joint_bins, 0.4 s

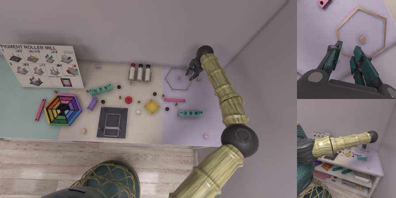R joints 95 42 66 61 -76 -75 -115, 932 -451 108, -1 1 -100, 76 65 0, 32. Torso joints 690. Base. Camera 364 -211 1000, 36 2 -93, 18 -98 5

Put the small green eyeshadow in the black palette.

111 113 134 68 137 123 94 73 129 128 128 128
